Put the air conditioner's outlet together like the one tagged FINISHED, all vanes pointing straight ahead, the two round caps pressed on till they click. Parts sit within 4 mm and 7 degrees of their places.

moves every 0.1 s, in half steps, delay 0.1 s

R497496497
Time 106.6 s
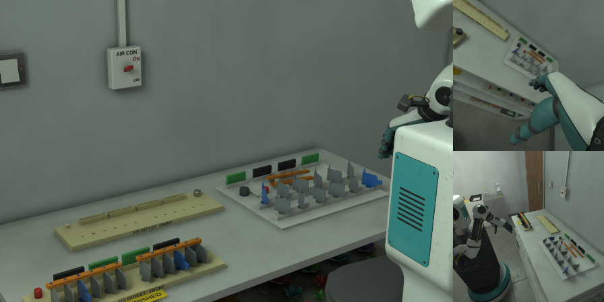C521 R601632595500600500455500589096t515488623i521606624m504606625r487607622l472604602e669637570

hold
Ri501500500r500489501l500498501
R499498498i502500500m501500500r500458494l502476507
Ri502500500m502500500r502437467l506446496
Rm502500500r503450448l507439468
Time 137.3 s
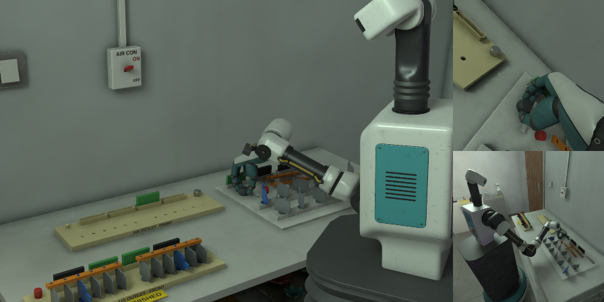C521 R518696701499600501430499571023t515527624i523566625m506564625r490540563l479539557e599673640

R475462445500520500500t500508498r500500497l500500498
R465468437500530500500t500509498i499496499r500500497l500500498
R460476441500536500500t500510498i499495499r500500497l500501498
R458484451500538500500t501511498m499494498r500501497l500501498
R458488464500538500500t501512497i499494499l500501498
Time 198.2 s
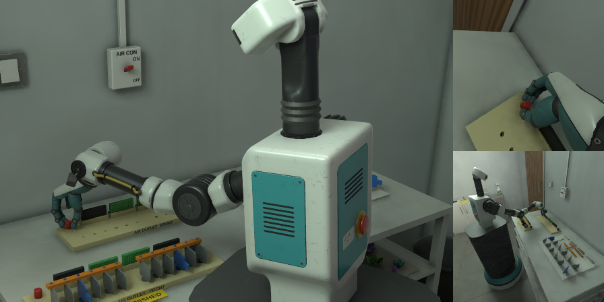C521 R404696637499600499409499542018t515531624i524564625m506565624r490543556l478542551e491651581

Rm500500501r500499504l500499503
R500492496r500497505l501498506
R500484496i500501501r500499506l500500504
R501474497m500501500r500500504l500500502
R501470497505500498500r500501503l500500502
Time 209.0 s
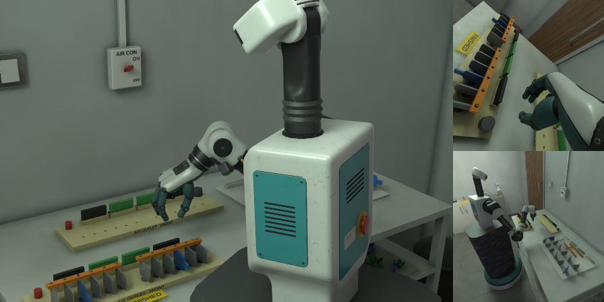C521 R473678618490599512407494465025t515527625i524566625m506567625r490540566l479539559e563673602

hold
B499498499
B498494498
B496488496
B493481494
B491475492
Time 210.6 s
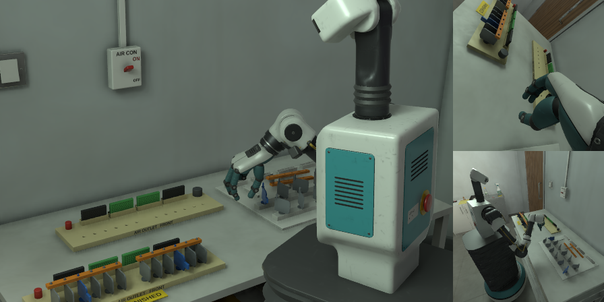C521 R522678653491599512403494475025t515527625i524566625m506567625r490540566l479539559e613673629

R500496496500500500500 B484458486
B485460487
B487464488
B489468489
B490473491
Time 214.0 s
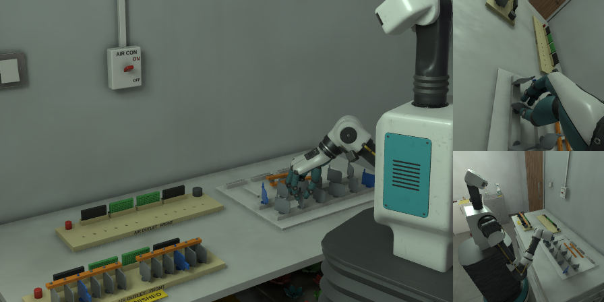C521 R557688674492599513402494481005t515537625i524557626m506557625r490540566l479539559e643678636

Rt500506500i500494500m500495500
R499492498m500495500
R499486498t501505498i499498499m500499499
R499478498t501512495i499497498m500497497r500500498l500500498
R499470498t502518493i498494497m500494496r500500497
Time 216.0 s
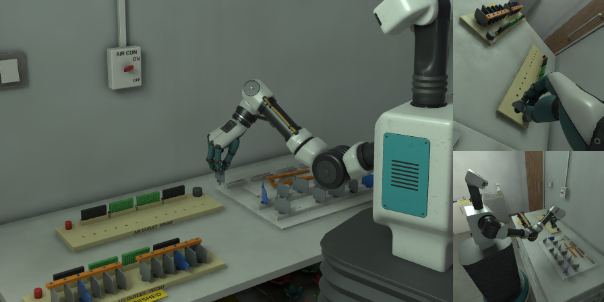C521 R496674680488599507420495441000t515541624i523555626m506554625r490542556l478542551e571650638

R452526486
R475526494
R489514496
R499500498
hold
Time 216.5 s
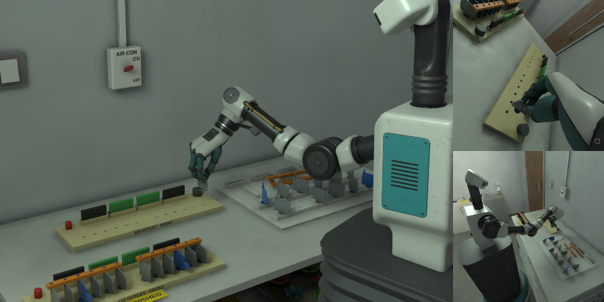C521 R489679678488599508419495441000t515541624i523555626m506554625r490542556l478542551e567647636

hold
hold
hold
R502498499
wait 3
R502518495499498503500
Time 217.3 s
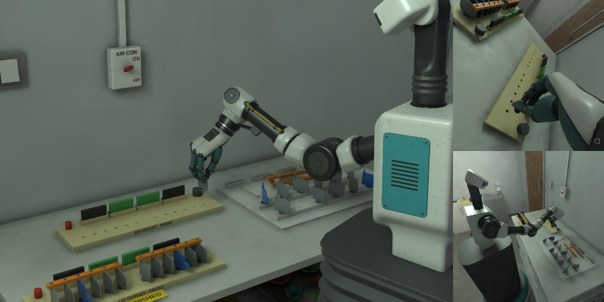C521 R490679678488599508419495441000t515541624i523555626m506554625r490542556l478542551e568647636

R502538495497496503500
R503544497497496503500
R501532497
R501524497
R500518496
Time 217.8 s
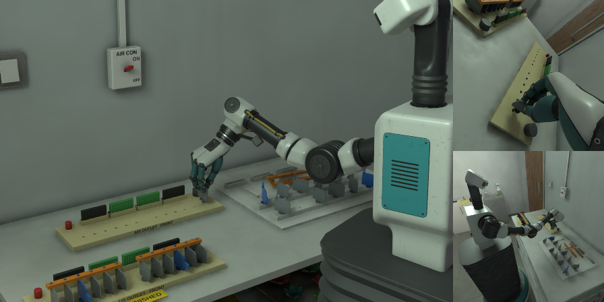C521 R490687678485599506421492440000t515541624i523555626m506554625r490542556l478542551e569649637

R501508497
hold
hold
hold
Rt500508497i499496498m500496498
Rt500499500i500499500m500499500
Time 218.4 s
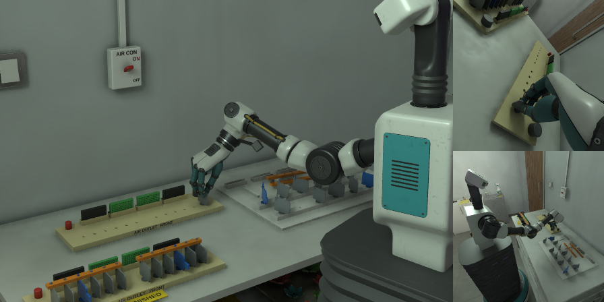C521 R490690678485599506421492440000t515541624i523555625m506555625r490542556l478542551e569650637

Rt500498500i500502500m500502500
Rt500496500i500504500m500505500
Rt500493500i500507500m500507500r500499502l500499501
Ri500505500m500505500r500497503l501498505
Rt500497500i500502500m500501500r500499506l500499503
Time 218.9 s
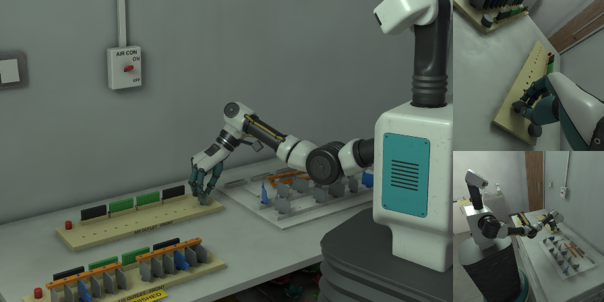C521 R490690678485599506421492440012t515534625i523561626m506561625r490540558l478541553e569650637

Rr500500504l501499505
R501486497r500499503l501499504
R504466498r500500502
R517448499r500500502l500499502
R538438502r500500502
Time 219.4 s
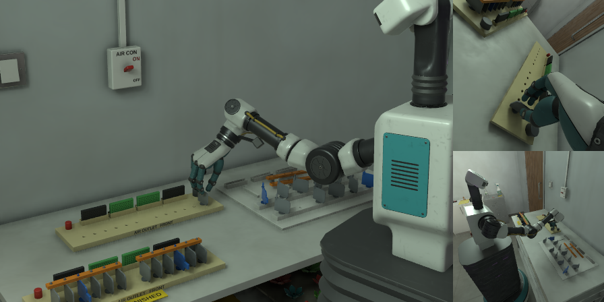C521 R491684678485599506421492440012t515533625i523561625m506560625r490540563l479539558e570650637

R564446506r500500502l500500501
R586458511
R601476514r500501501
R608486515
R607494513
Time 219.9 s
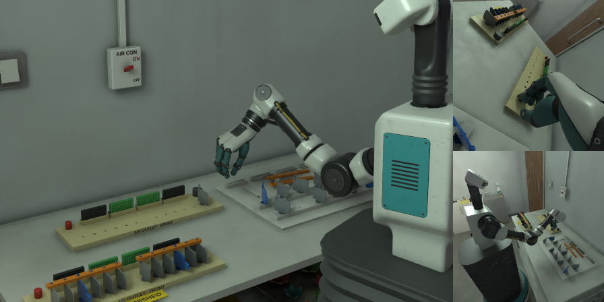C521 R513675682485599506421492440012t515533625i523561625m506560625r490540566l479539559e584661641

R607498513
R610500514
R607500513499498498500
R608500515499490498500
R608500515499480498500
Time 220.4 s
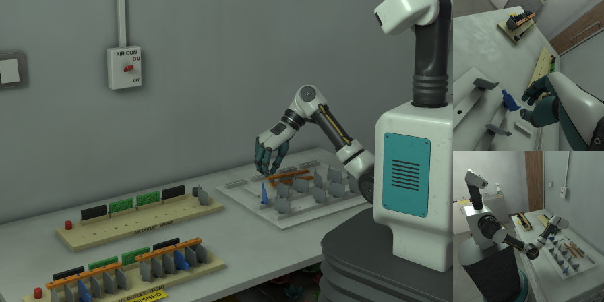C521 R541676686485599506422492438012t515533625i523561625m506560625r490540566l479539559e612667651

R606500516500472500500
R605500514500468500500
R603498515502464499500
R605500514501464497500
R601502514501466497500
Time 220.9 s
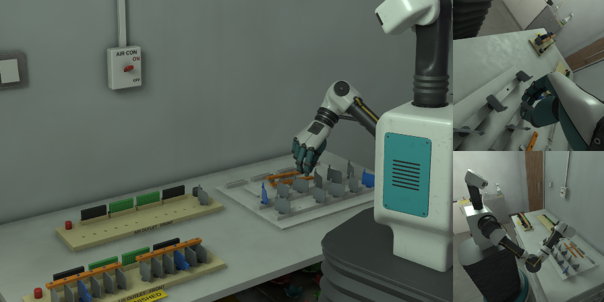C521 R568677691485599503443494418012t515533625i523561625m506560625r490540566l479539559e639657660

R592504513502472499500
R577508509500478500500
R560512506499484498500
R537512503
R515504500
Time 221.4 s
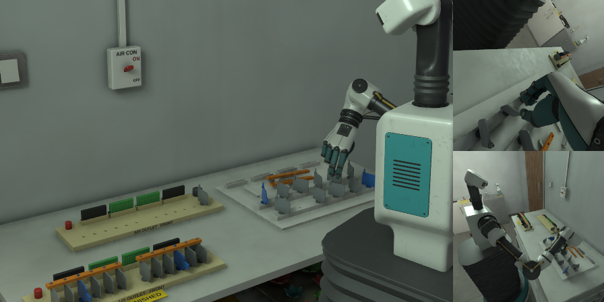C521 R586680694485599501459494409012t515533625i523561625m506560625r490540566l479539559e653649662

hold
hold
hold
hold
R499516498501498502500
R499536498
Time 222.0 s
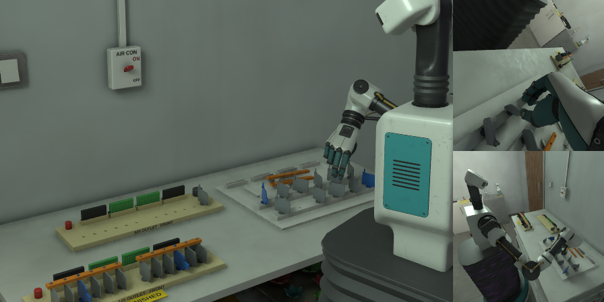C521 R586681694485599501459494409012t515533625i523561625m506560625r490540566l479539559e653650661

R501542497
R501530497
R501516497
hold
hold
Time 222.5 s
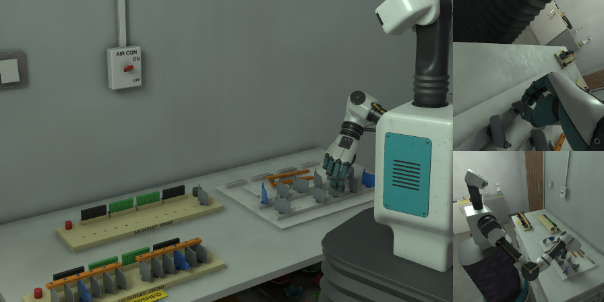C521 R586689694484599501459494409012t515533625i523561625m506560625r490540566l479539559e652653659

hold
R499496498
Rt500506500i500495500m500496500
hold
Rt500506500i500494500m500495500
Rt500505500i500494500m500495500
Rt500505500i500494500m500495500
R501488497t501505498i500498499m500499499
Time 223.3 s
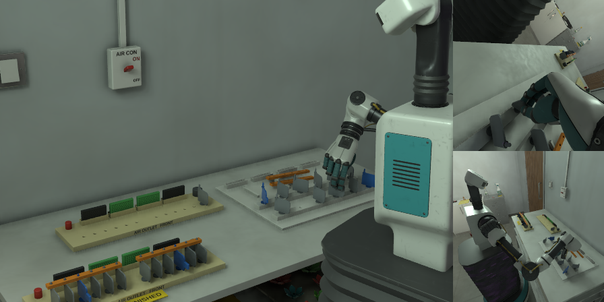C521 R586688694484599501459494409001t515539625i524555626m506555625r490540566l479539559e652653659

R501482497t501511496i499496498m500497498r500500499l500500499
R499472498t502517493i498494496m500495496r500500497l501500497
R498466496t502517493i498492496m500493496
R494454496m499492496r500500497l501501497
R483444492500502500500t502515494r500500497l501500498
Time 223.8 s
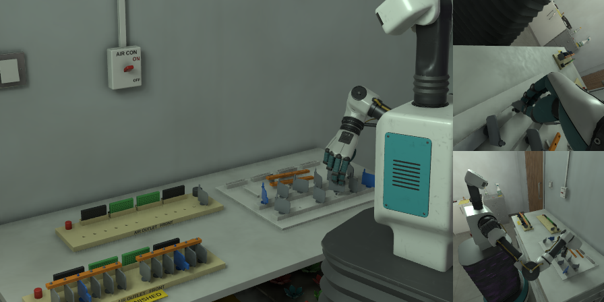C521 R586683694484599501459494409000t515541624i524554625m507555625r490540563l479539557e653650661

R457440488500510500500l500500498
R431446483500518500500r500500497l500500498
R407460478500526500500
R397476476500532500500r500501497l500501498
R393486478500536500500
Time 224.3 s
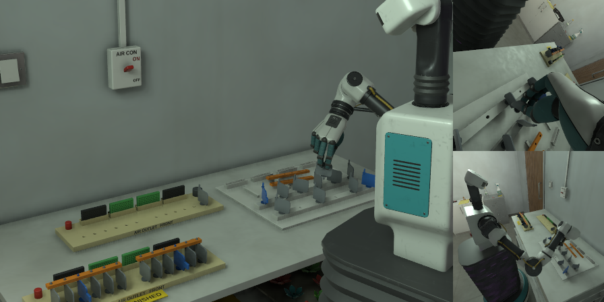C521 R573671691485599503449494414000t515541624i524554625m506555625r490540559l479540554e643653662

R393492478500536500500
R393494476500536500500r499501499l500501498
R393494476502534499500
R393494476503526501500
R390496475503518501500r500501499
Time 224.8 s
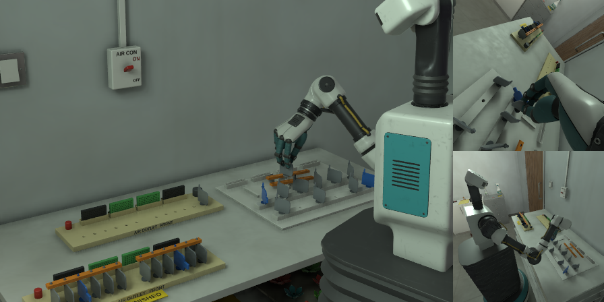C521 R542670685487599507423494436000t515541624i524554625m506555625r490542557l478541551e608665651

R391496477500510500500
R391494477
R393494476503500501500
R395496477
R393496476
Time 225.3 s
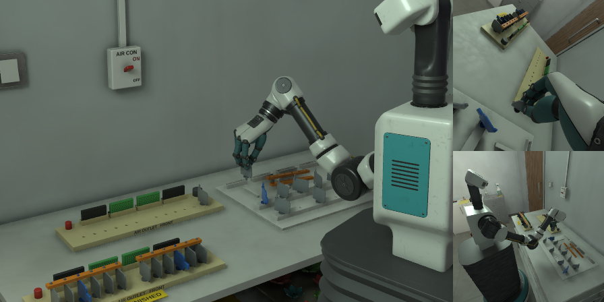C521 R517669680488599507419494441000t515541624i524554625m506555625r490542556l478541551e585661642

R393496478
R401498479
R410502481
R430510486
R449514490
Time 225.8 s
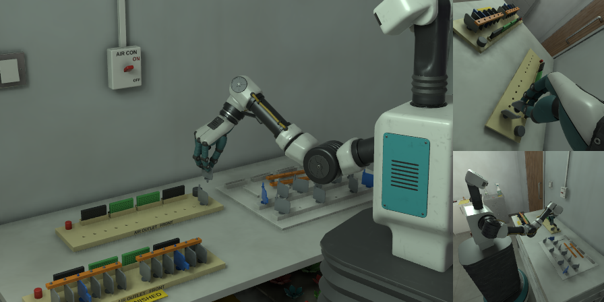C521 R488670674488599508419495441000t515541624i524554625m506555625r490542556l478541551e565645634

R476510495
R492500497
hold
hold
R503520497502506504500
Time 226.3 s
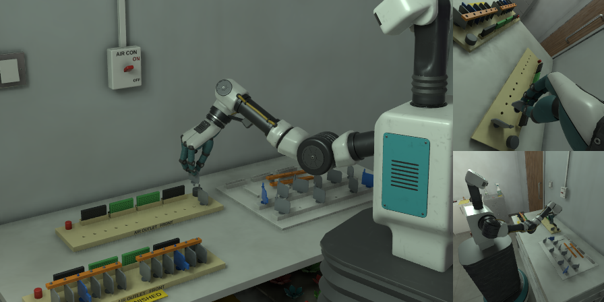C521 R483672674487599508419495441000t515541624i524554625m506555625r490542556l478541551e563642634

R504542498501510508500
R504560498501508506500
R502560499502504504500
R501552497
R500538496
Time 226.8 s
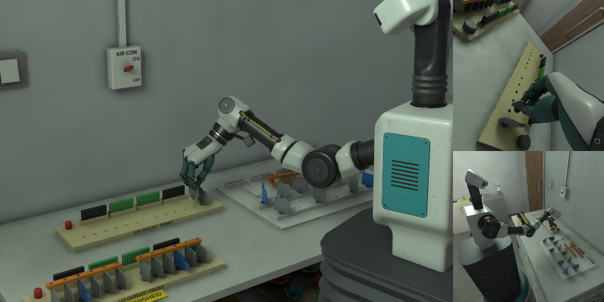C521 R484686674484598510417492445000t515541624i524554625m506555625r490542556l478541551e567651631

R501522497
R501516497
R501508497
hold
hold
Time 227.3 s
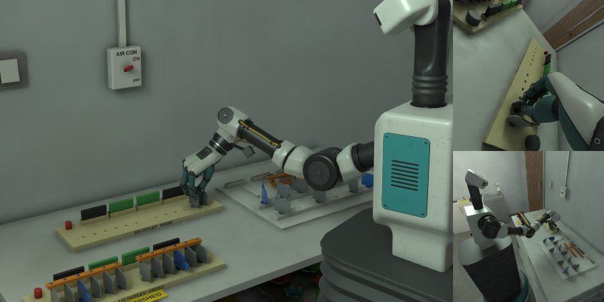C521 R484690674484598510417492445000t515541624i524554625m506555625r490542556l478541551e567652631

Rt502512496i498493498m500494497
Rt501504499i499498499m500498499
Rt500499500i500501500m500501500
Rt500497500i500503500m500503500
Rt500495500i500505500m500505500
Rt500494500i500505500m500505500r500500503l500500503
Rm500502500r500499504l500499503
Rr500500505l501498506
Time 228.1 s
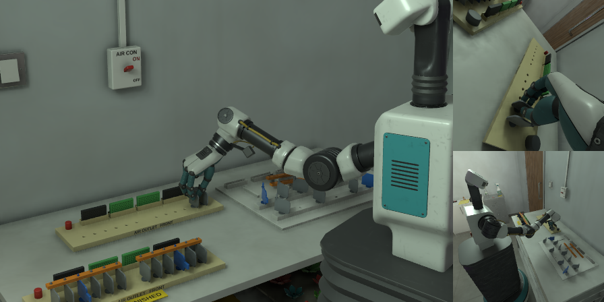C521 R484690674484598510417492445010t514535624i524560625m506561625r490542558l478541552e567652631

R501492497t501499500r500500504l500499503
R504476498r500500503
R511456500r500500502l500500502
R529442507500498500500r500500502
R551440512
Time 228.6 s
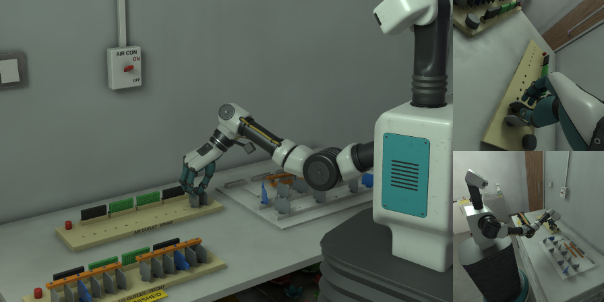C521 R485685674484598510417492445012t515533624i524561625m506560625r490542563l478540557e568652632

R578450522499496498500r500499501l501500501
R597466526499494498500r500499501
R605484529499492498500l500500501
R605494529499490498500r500499501
R605498529499490498500l500499501
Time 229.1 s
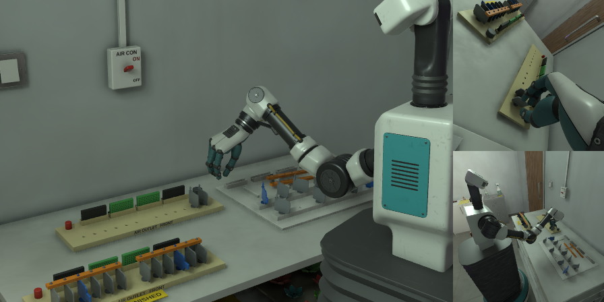C521 R507676681484598509419492441012t515533624i524561625m506560625r490541565l478540559e582661640

R607498528499490498500
R607500528499490498500
R608500530499488498500
R605500529499488498500
R605498529499490498500
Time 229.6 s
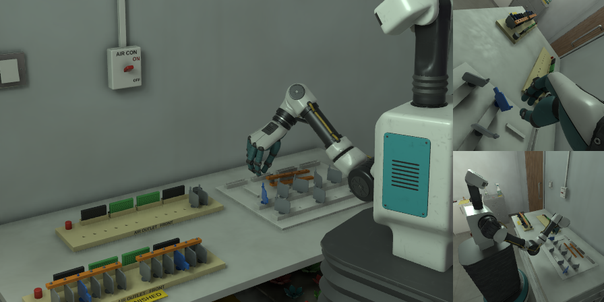C521 R535676690484598508425493434012t515533624i524561625m506560625r490540566l478539560e607664652

R605498527499490498500
R605498529499488498500
R605500529499488498500
R605500529499490498500
R605500529499490498500
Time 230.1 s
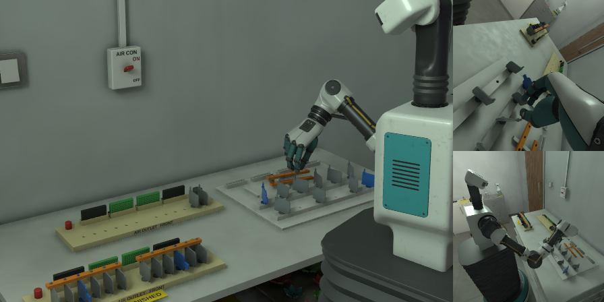C521 R560677697484599506432494427012t515533624i524561625m506560625r490540566l478539560e630659659

R605498529499490498500
R605498527500490500500
R605498529500490500500
R605500529499490498500
R605500527501492497500
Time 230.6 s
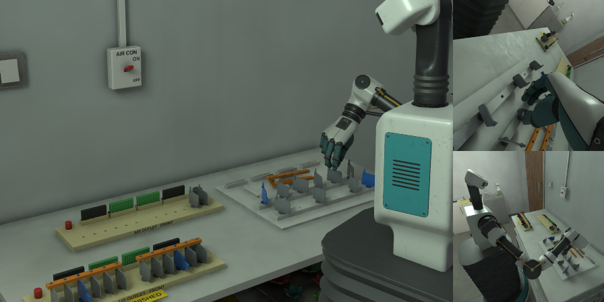C521 R587677705484599504438494421012t515533624i524561625m506560625r490540566l478539560e654645663

R597502524501494497500
R589504521500494500500
R572510518
R551514512500496500500
R526508504501498497500
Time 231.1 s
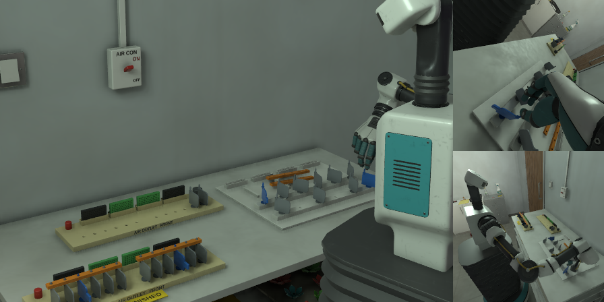C521 R611679713484599503443494418012t515533624i524561625m506560625r490540566l478539560e666633663

hold
hold
R498498496
hold
hold
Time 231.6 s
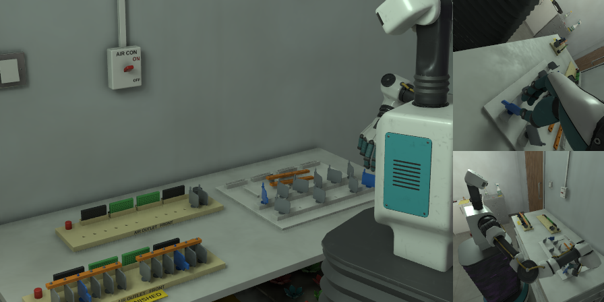C521 R614681714485599504444495417012t515533624i524561625m506560625r490540566l478539560e666633663

R500512496
R500528496498500501500
R498534496
R498526496
R500514496
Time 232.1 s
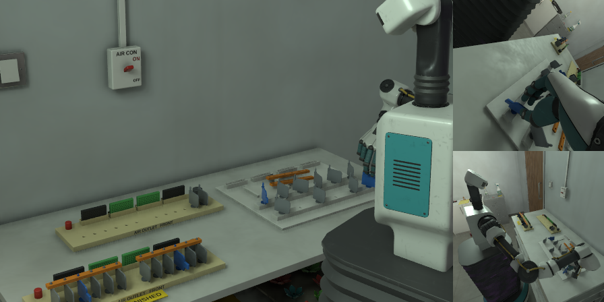C521 R614687714485599502444494418012t515533624i524561625m506560625r490540566l478539560e664637663

R500504496
hold
hold
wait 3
R500494496
hold
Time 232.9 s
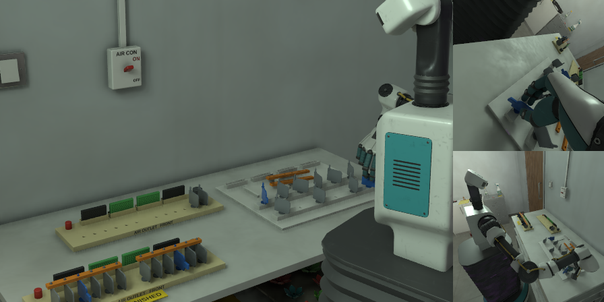C521 R614688713485599503444494418012t515533624i524561625m506560625r490540566l478539560e664638662

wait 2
Rt500505500i500495500m500496500
hold
Rt500505500i500494500m500496500
Rt500505500i500494500m500496500
Rt500504500i500495500m500496500
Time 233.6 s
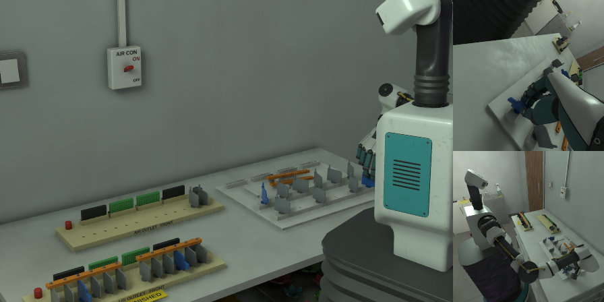C521 R614688713485599503444494418002t515538625i524555626m506556625r490540566l478539560e664638662

Rt499500500i499499500m500495500
Rt500506498i499497499m500499499
Rt501513496i498494498m500497498r500500498l501501498
Rt502519493i498492496m500495496r500500497
Ri498491496m499493496r500500497l501500497
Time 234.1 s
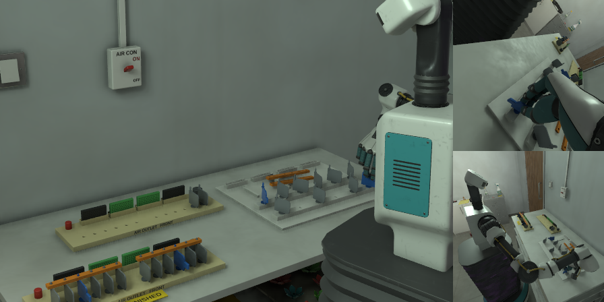C521 R614688713485599503444494418000t515539625i524553626m506554625r490540565l479539559e664638662

R501492497m499492496r500500497l501500497
R501484497i498490497r500500497
R501476497r500500497l500500498
R500468496r500500497l500500498
R496458495
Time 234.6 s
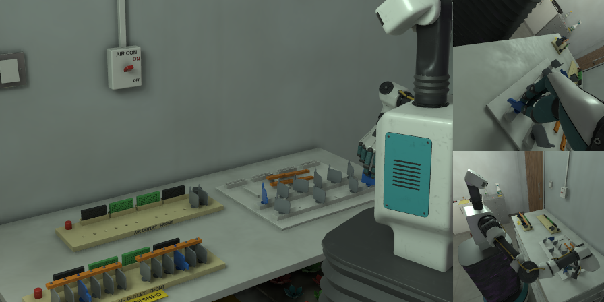C521 R614685713485599503444494418000t515540624i525552626m506554625r490540560l479539555e665635663

R489446496r500501498l500501498
R468442492500502500500
R441444487500506500500
R413454482500510500500r499501498l500501499
R399468480500514500500
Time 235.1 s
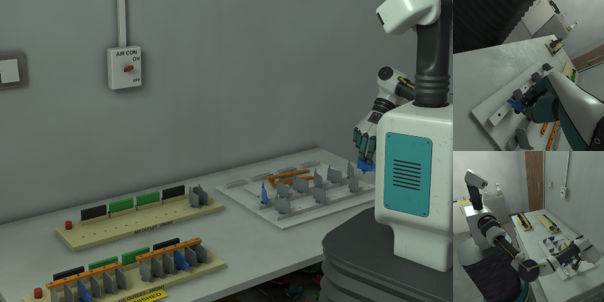C521 R607674712485599503442494419000t515540624i525552626m506554625r490541558l479540552e664634664

R389482478501516502500
R386490477501518502500r500502499l500501499
R389494473500518500500
R388494471502520499500
R390496471503520501500
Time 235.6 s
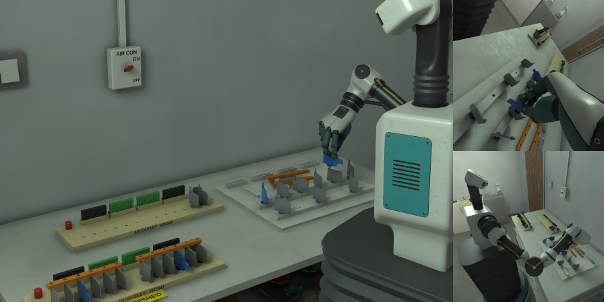C521 R577670706486599505430494429000t515540624i525552626m506554625r490543556l478542551e642650665

R389496469501518502500
R391496468500516500500
R390494466502514499500
R391494463503510501500
R393494463501506502500
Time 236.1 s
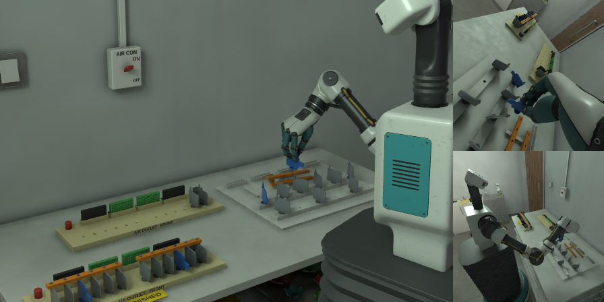C521 R548669699487599508420495440000t515540624i525552626m506554625r490543556l478542551e613660658

R395494462
R394496460
R394496460
R395494457
R394494456
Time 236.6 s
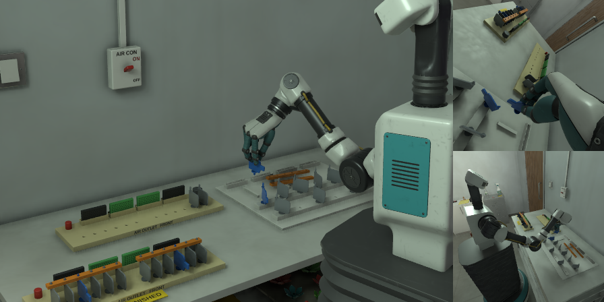C521 R520669689487599507419494441000t515540624i525552626m506554625r490543556l478542551e586657646

R395494453
R397494452t503517494
R397496452
R402498452
R409500453
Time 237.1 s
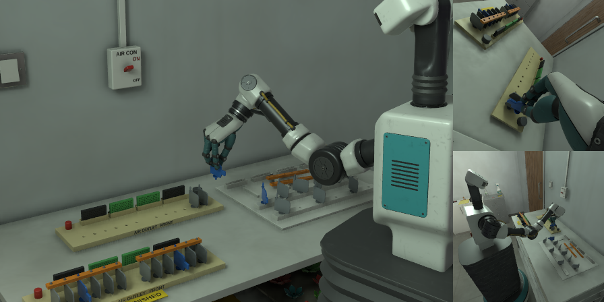C521 R493669677487599507419494441000t515540625i525552626m506554625r490543556l478542551e567647636

R423504460
R444510468
R467510480
hold
R498498496
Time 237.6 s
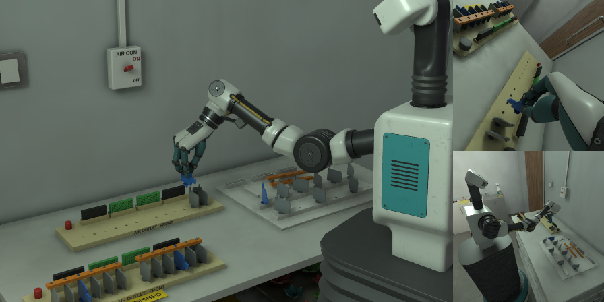C521 R477671669487599508419494441000t515540625i525552626m506554625r490543556l478542551e560639632

hold
R501498497
hold
hold
R500518500496508500500
R500540500491516500500
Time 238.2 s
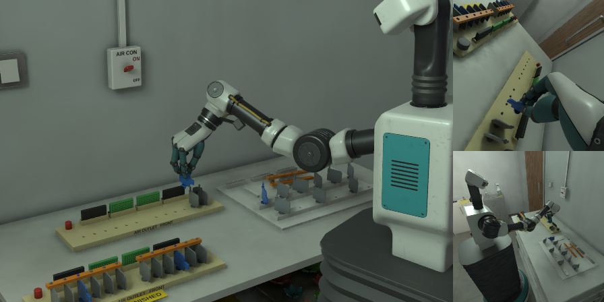C521 R477672669487599508419494442000t515540625i525552626m506554625r490543556l478542551e560640632

R502560499
R499558498
R501550497500502500500
R501536497t504517494i497490496m500493497
R501522497
